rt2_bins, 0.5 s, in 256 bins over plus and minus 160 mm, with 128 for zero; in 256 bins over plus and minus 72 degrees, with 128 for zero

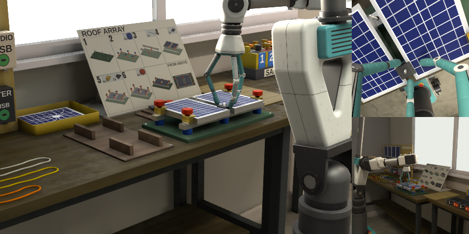R 468 -167 63, 0 5 -100, -85 -53 -3, 45, tips 0 -29 200, 25 14 200, -25 14 199. Base. Camera -685 1087 525, 71 -64 -29, -67 -74 0

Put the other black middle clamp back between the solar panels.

0 133 129 157 128 128 127 185 128 126 128 127 128 127 127 129 128 128 128 128
